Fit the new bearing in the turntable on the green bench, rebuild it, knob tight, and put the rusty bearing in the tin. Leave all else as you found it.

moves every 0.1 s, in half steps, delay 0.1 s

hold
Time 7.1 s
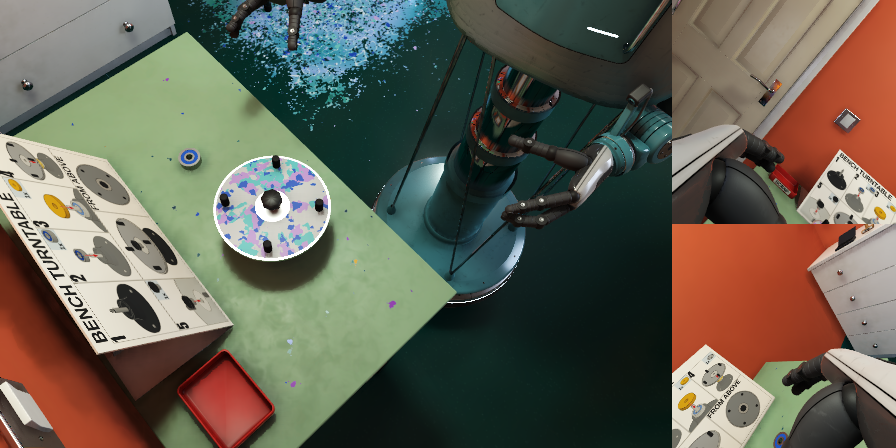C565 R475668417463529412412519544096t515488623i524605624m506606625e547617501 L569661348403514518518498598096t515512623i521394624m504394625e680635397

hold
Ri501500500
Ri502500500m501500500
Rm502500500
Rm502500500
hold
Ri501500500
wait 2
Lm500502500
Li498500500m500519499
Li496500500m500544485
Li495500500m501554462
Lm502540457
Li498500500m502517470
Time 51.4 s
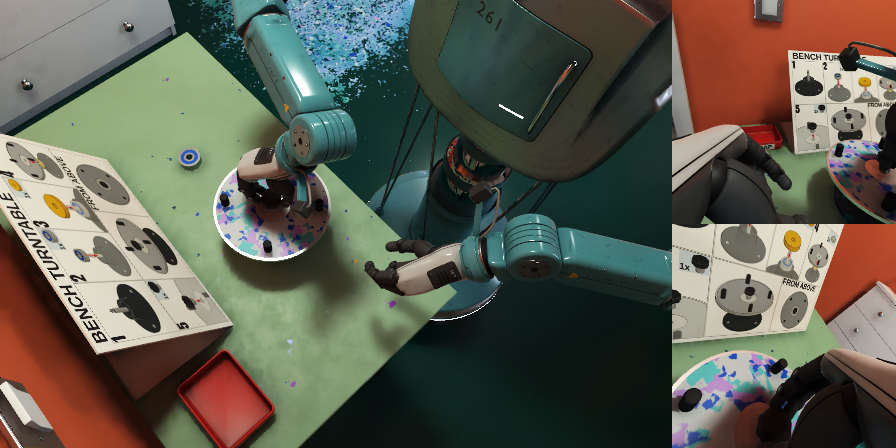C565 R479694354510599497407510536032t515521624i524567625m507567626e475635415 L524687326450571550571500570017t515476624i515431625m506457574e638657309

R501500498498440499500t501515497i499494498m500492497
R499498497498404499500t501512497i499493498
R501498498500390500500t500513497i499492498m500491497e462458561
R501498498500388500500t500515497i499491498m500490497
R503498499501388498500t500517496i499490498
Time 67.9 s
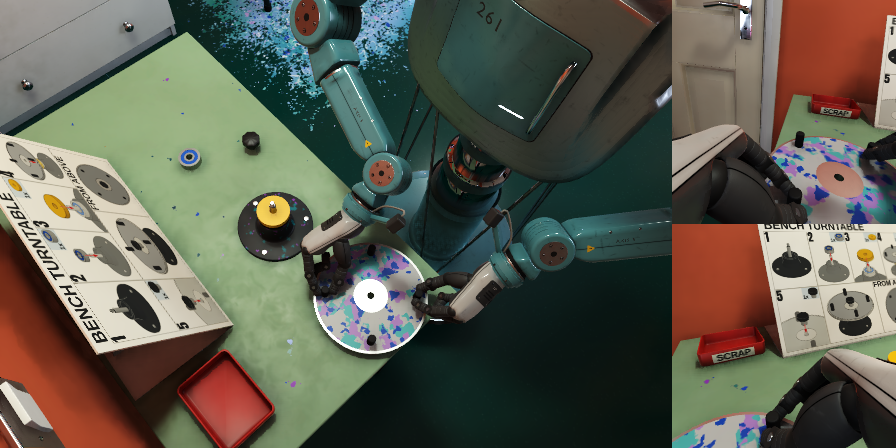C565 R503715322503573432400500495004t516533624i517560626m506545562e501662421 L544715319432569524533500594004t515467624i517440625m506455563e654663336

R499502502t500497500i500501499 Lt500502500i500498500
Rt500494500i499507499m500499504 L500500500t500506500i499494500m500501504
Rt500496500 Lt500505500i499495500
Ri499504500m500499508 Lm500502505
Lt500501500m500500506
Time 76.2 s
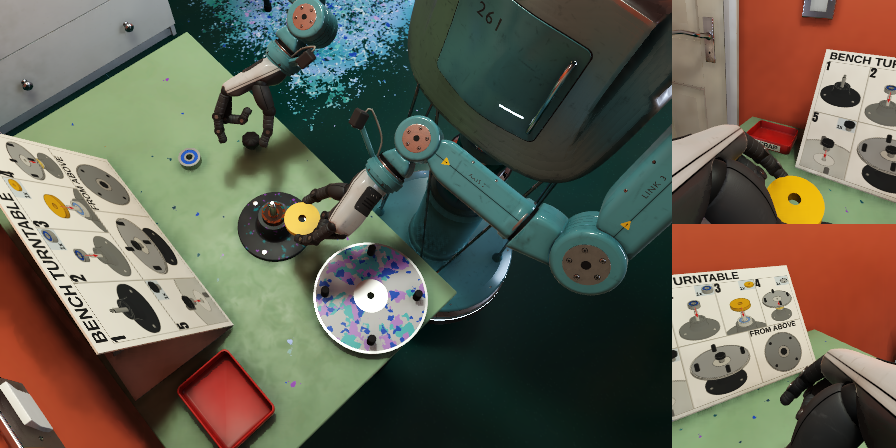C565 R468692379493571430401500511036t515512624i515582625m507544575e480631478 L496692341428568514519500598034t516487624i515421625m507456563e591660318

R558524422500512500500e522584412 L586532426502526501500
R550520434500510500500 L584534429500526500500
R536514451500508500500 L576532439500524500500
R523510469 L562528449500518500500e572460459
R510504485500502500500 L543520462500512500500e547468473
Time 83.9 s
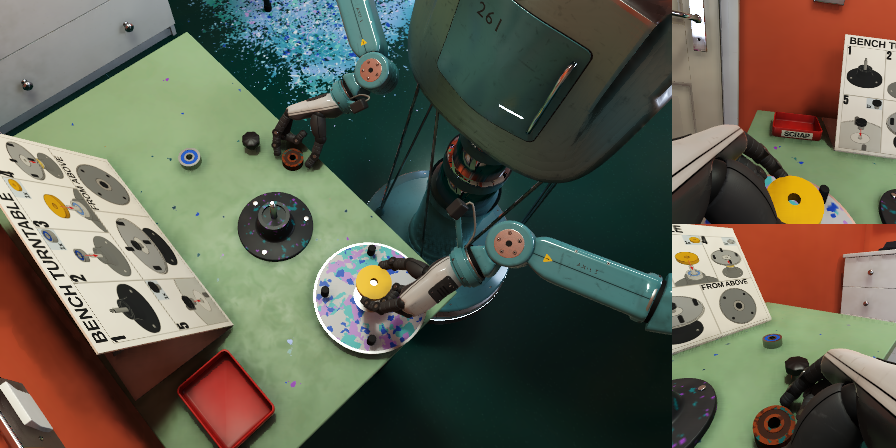C565 R487719391473571435408500538034t515513624i515580625m506544574e507658476 L523702320434567534546500589034t515487624i515421625m507455563e627647294

R487456516500504500500
R454470509500510500500
R420486505499516502500
R402494500499520502500e483496489
R399498502500520500500e485500485
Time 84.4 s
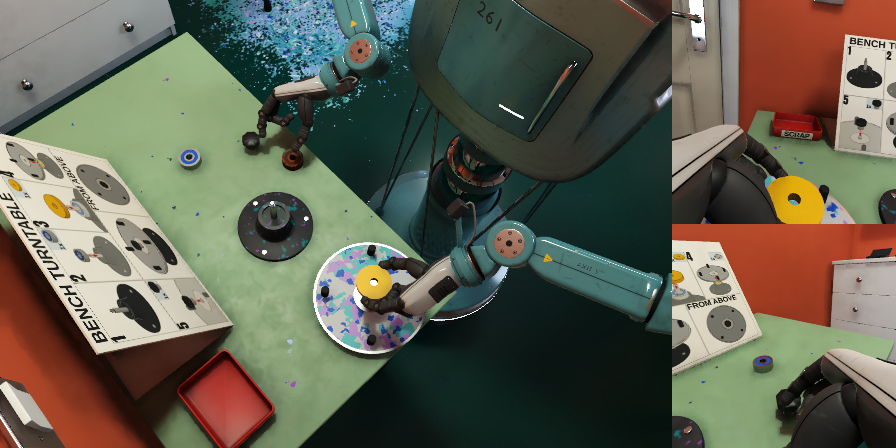C565 R478710394469571437411500545035t515512624i515582625m506544574e503653479 L523702320434567534546500589034t515487624i515421625m507455563e627647294

R399498502500520500500e493506483
R399496502499520502500e495512479
R407496500499518502500
R419498499499516502500
R440498502500512500500
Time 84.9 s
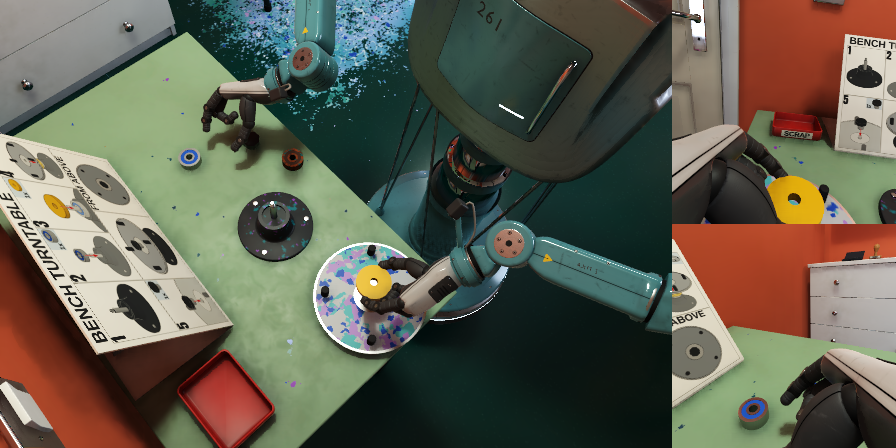C565 R451709394457571443420500560035t515512624i515582625m506544574e500655474 L523703320434567534546500589034t515487624i515421625m507455563e627647294

R461498501500508500500
R479498500
R496500500500502500500
hold
hold
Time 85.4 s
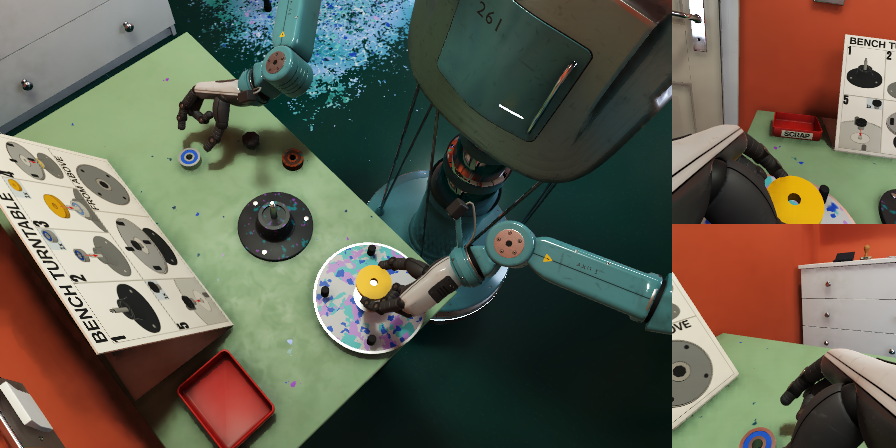C565 R441709394454570446424500565035t515512624i515582625m506544574e498655471 L523702320434567534546500589034t515487624i515421625m507455563e627647294

R495516493
R489532487
R484540483
R484538483t500503500i500497500
R487532486
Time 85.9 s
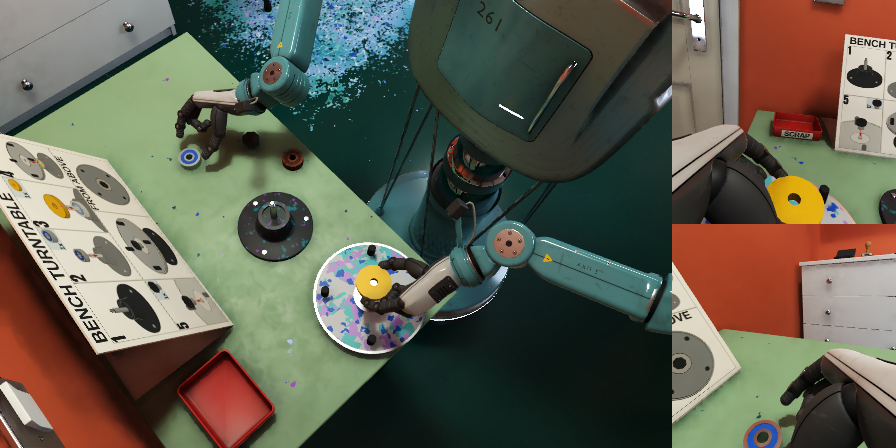C565 R439714392454570446424500565035t515512624i515582625m506544574e499658467 L523702320434567534546500589034t515487624i515421625m507455563e627647294

R491524488t501509500i501492500m500500498
R493514492t501500500i500499500m500500501e496502486
Rt501507499i501493499m500500499
R499500502t500499500i500501500m500500501
Ri500499500
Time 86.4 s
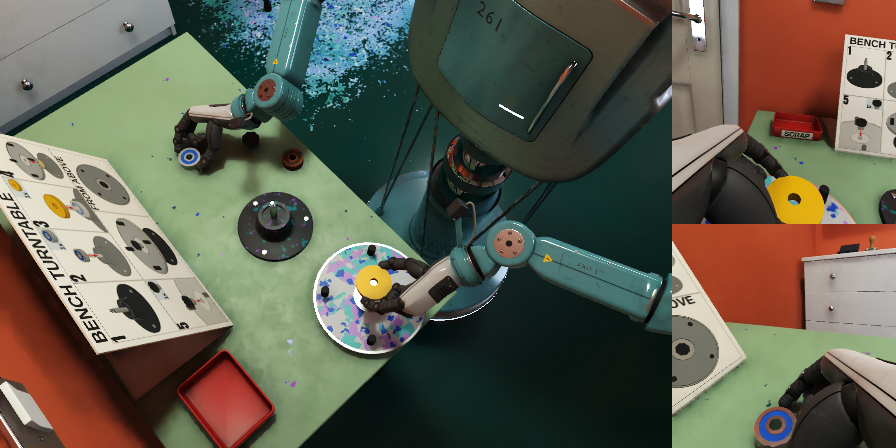C565 R437719389454570446424500565027t515518624i515576625m506544574e499660462 L523702320434567534546500589034t515487624i515421625m507455563e627647294

Rt500502500i500499500
Rt500510499i500491499m500500498
Rt501517497i501485497m500500497
Rt501517496i502484496m500500497
Rt501518496i502482496m500500497
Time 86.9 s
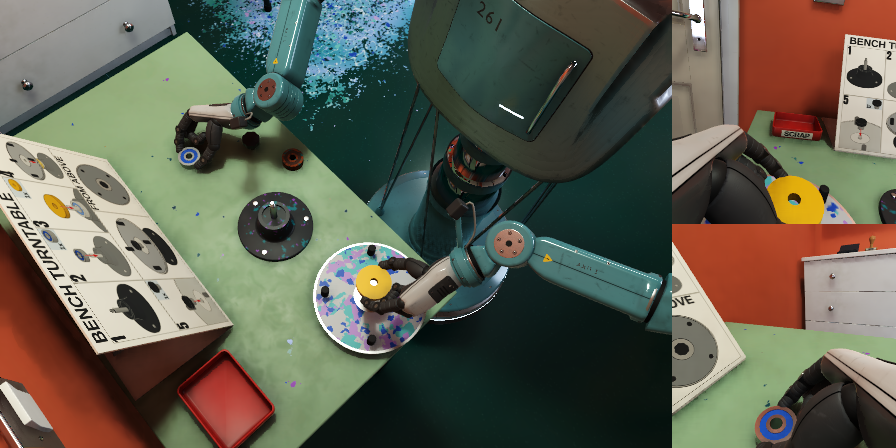C565 R437719389454570446424500565022t515521624i515572625m506544572e499660462 L523702320434567534546500589034t515487624i515421625m507455563e627647294

Rm500500497
Rm500500497
Rm500500497
R500498500
R500482500m500500497
R500464500
R503450499m500500497
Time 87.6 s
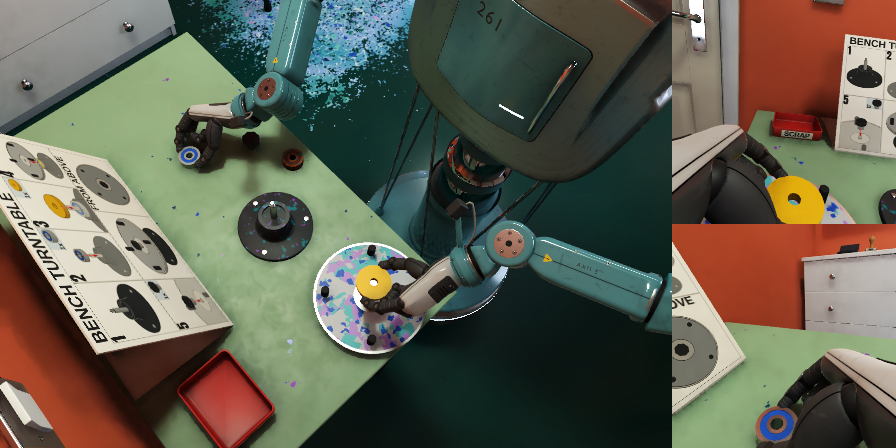C565 R437718389454570446424500565022t515521624i515572625m506544566e499660462 L523702320434567534546500589034t515487624i515421625m507455563e627647294

R507440495499498502500
R517428486499494502500e483480518
R529420475500490500500m500501499e481480515
R540420465500484500500e485486508
R551428457500480500500e490492501
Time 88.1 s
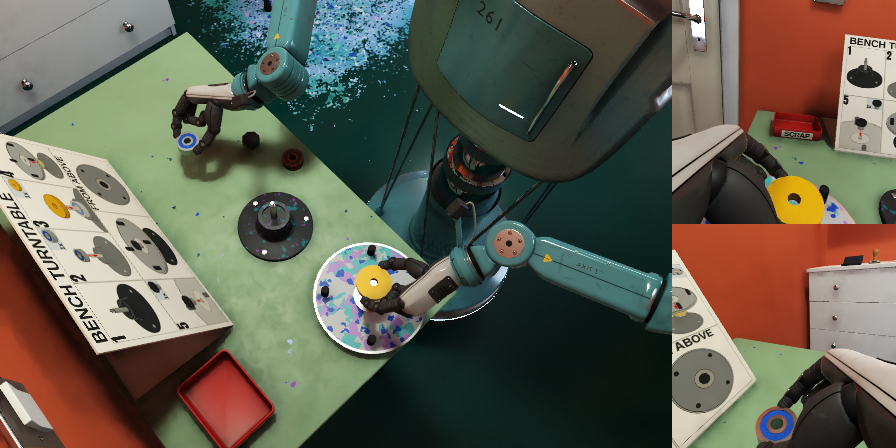C565 R440701386456570444422500562022t515521624i515572625m506544563e495655467 L523702320434567534546500589034t515487624i515421625m507455563e627647294

R563450447500478500500e496502491
R573470441500474500500e503510481
R577488437500472500500e510518478
R578496435500472500500e513520473
R579500434498472499500e512520470
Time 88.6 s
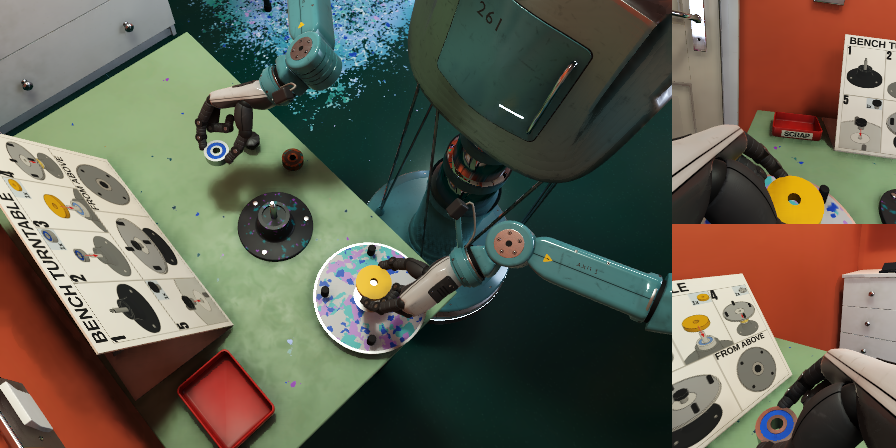C565 R458690372468570436410500544022t515521624i515572625m506545563e495657464 L523702320434567534546500589034t515487624i515421625m507455563e627647294

R578498435498472499500e513518468
R569500444500474500500e512516470
R557504453500478500500e509512475
R534512471500486500500
R513518489
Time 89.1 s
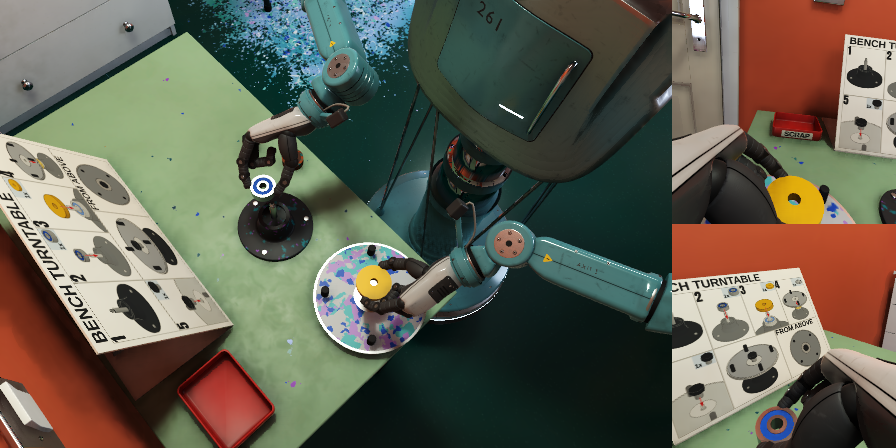C565 R478690357484570431402500522022t515521624i515572625m506545563e498661456 L523702320434567534546500589034t515487624i515421625m507455563e627647294

R503514499
R502506501
hold
hold
R498506499
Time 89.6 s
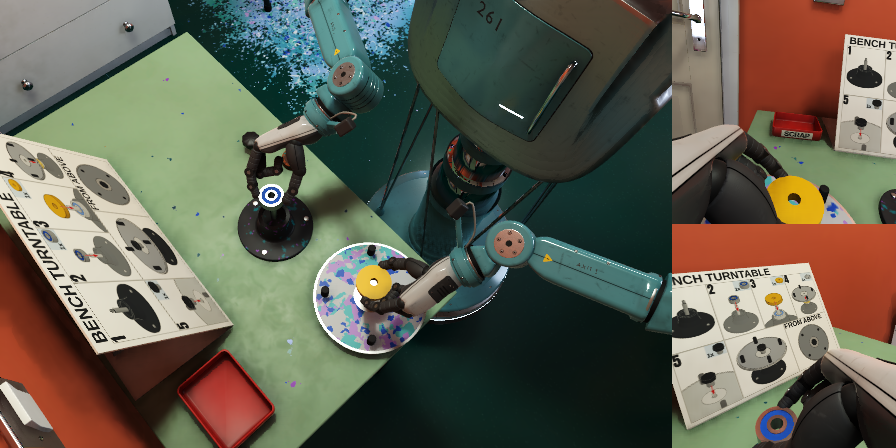C565 R480693355486570430402500520022t515521624i515572625m506545563e500662455 L523702320434567534546500589034t515487624i515421625m507455563e627647294

R497512496
R499518497
R501518498
R500520500
R500520500
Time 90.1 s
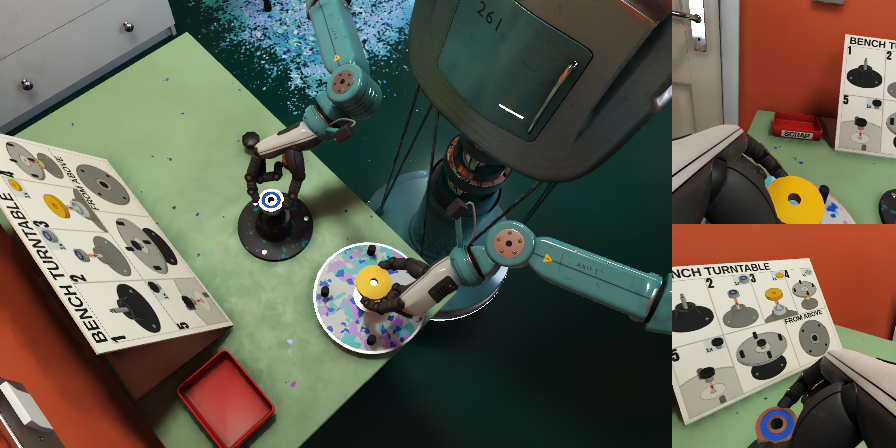C565 R479696354486570430402500520022t515521624i515572625m506545563e501663455 L523702320434567534546500589034t515487624i515421625m507455563e627647294

R500522500
R499526502
R500528500
R500530500
R500526500e499500497
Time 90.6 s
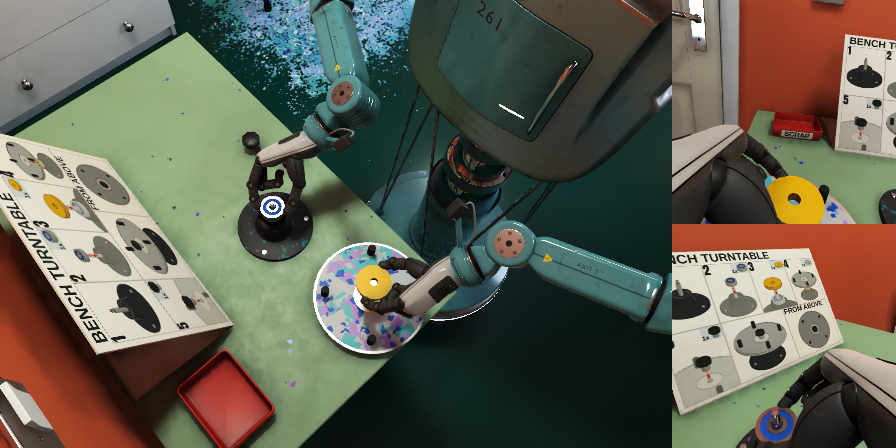C565 R479703354486570430402500520022t515521624i515572625m506545563e502664455 L523702320434567534546500589034t515487624i515421625m507455563e627647294

R500520500
R500516500
R500514500
R500510500
hold
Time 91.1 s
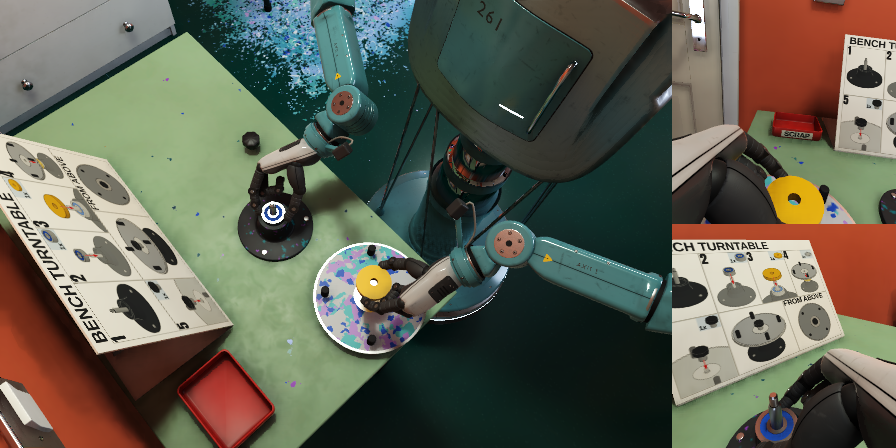C565 R479708354486570430402500520022t515521624i515572625m506545563e503664454 L523702320434567534546500589034t515487624i515421625m507455563e627647294

hold
Rt501509499i501492499
Rt500501500i499500500
Rt500499500i500501500
Rt500499500i500502500
Rt501499500i500503500
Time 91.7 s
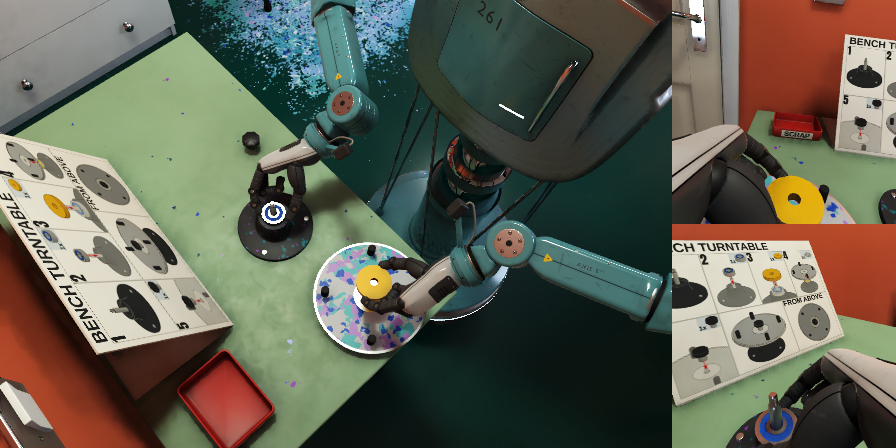C565 R479708354485570430402499520025t515519624i515572625m506545563e503664454 L523702320434567534546500589034t515487624i515421625m507455563e627647294

Rt500498500i500503500
Rt500492500i500507500m500499504
Rt499491499m500499506
Rt499492499m500500506
Rt500498500m500500506
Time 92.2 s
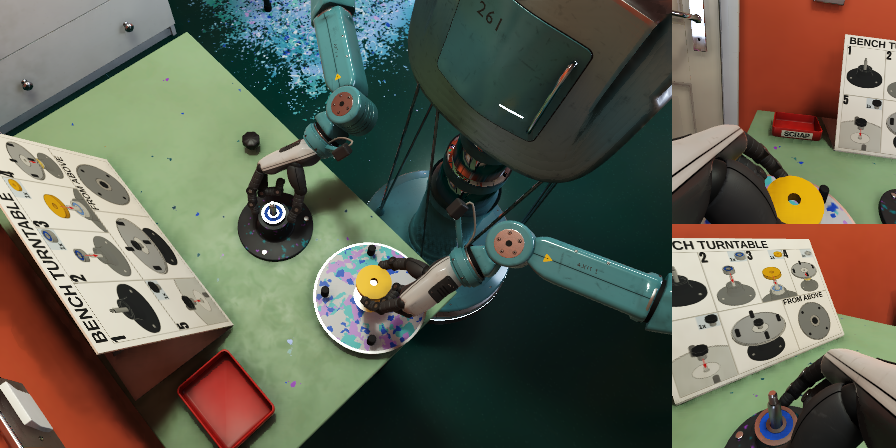C565 R479708354486570430402500520034t515513624i515580625m506544566e503664454 L523702320434567534546500589034t515487624i515421625m507455563e627647294

Rt500501500m500500506
hold
Ri500501500
hold
R500498500
hold
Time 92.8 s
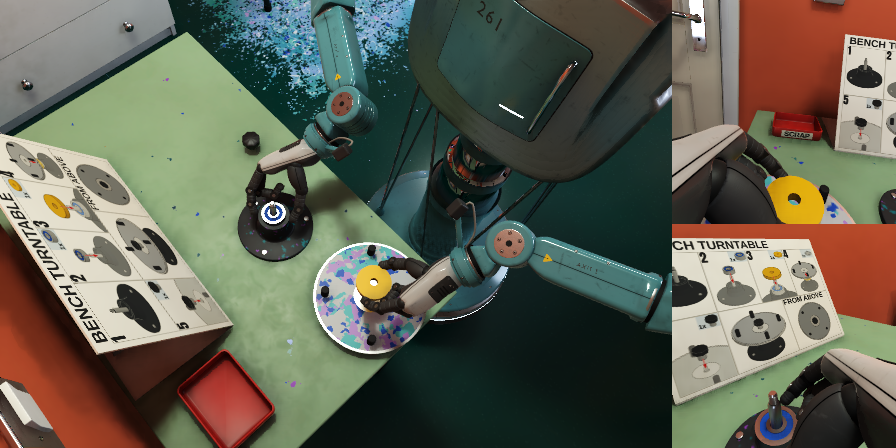C565 R479708354486570430402500520037t515511624i515581625m506544574e503664454 L523702320434567534546500589034t515487624i515421625m507455563e627647294

R500492504
R501480514
R503468524 L493496505500498500500
R503460531 L480488516500494500500t502480497
R494462540500496500500t500506500i500494500 L462478532500490500500
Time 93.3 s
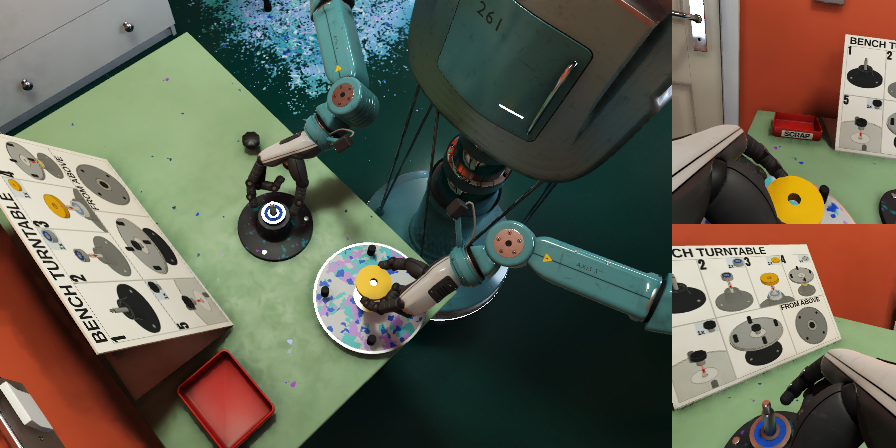C565 R480704357486570430402500520037t515511624i515582625m506544574e502663457 L523702320434567533545500589034t515487624i515421625m507455563e626647295

R477466551500494500500t500511500i500489500e465460556 L446468546500484500500e436532527
R459470564500492500500t500512500i500489500e456442569 L432462559500480500500e415538540
R449474573500490500500t500503500i500497500e455426578 L423460567500476500500e399540557
R445474577500488500500t500498500i500500501e457412579 L417464569500474500500e392538574
R444472579500490500500t500502500i500498500e460402574 L417474569500476500500e393532585
